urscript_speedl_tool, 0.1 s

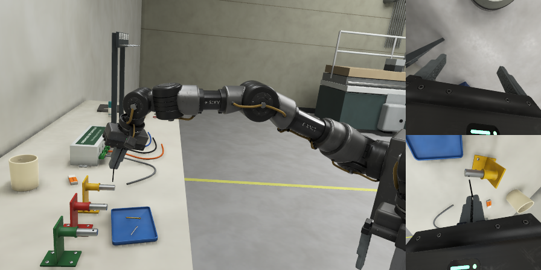R -225 348 849, -36 92 16, -83 -24 -50, 2. L 375 361 463, 0 100 0, 77 0 -64, 110. Camera 1278, 2 27 96, 100 -9 0

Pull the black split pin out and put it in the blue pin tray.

speedl(in_tool([0.007, -0.010, -0.030, 0.01, -0.01, 0.19]), a=5) # right
rq_move(255) # right
speedl(in_tool([0.000, 0.000, 0.000, 0.00, 0.00, 0.00]), a=5) # left
rq_move(0) # left
